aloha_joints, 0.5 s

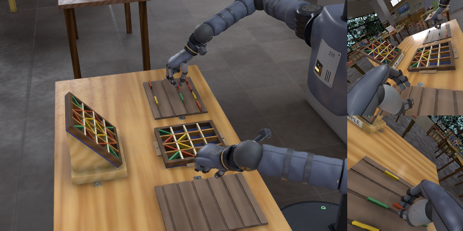R joints 83 82 -96 112 56 -50 50, 509 -410 51, 0 0 -100, 99 -11 0, 1, tips 15 37 124, 23 53 125, 7 53 126, -9 41 58, -21 40 53. L joints 59 62 -62 98 111 -49 -32, 541 202 93, -1 -34 -94, -58 77 -27, 24, tips 15 -27 124, 24 -66 125, 6 -66 126, -10 -40 66, -21 -39 60. Torso joints 622. Base. Camera 832 1223 929, -16 -84 -53, -98 20 -3
[1.021, 1.075, -1.078, 1.708, 1.942, -0.847, -0.552, 0.25, 0.015, -0.027, 0.124, 0.024, -0.066, 0.125, 0.006, -0.066, 0.126, -0.010, -0.040, 0.066, -0.021, -0.039, 0.060, 1.447, 1.439, -1.680, 1.962, 0.975, -0.879, 0.869, 0.01, 0.015, 0.037, 0.124, 0.023, 0.053, 0.125, 0.007, 0.053, 0.126, -0.009, 0.041, 0.058, -0.021, 0.040, 0.053, 0.622, 0.000, 0.000, 0.000]

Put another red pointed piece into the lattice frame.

[1.019, 1.075, -1.078, 1.707, 1.943, -0.845, -0.555, 0.25, 0.015, -0.028, 0.124, 0.024, -0.066, 0.125, 0.006, -0.066, 0.126, -0.010, -0.040, 0.066, -0.021, -0.039, 0.060, 1.493, 1.100, -1.692, 2.053, 0.782, -1.323, 1.500, 0.00, 0.017, 0.055, 0.118, 0.022, 0.047, 0.122, 0.006, 0.042, 0.120, -0.010, 0.041, 0.057, -0.021, 0.041, 0.052, 0.623, 0.000, 0.000, 0.000]
